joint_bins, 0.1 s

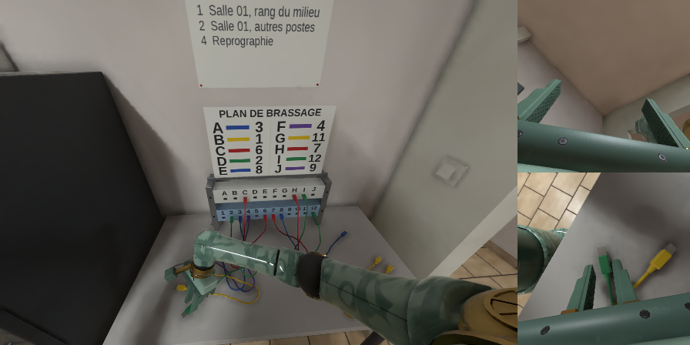R joints 45 6 -58 70 88 -93 -36, 426 48 852, -17 42 -89, 93 37 0, 24. L joints -20 14 24 133 -143 -80 -82, 219 349 1301, 0 -14 99, -90 -44 -6, 110. Torso joints 408. Base. Head -25 32. Camera 125 -38 1467, 77 -36 -53, -42 -91 0

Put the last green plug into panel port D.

127 127 128 127 127 129 127 55 128 128 128 128 128 128 128 255 128 128 128 128 128 128
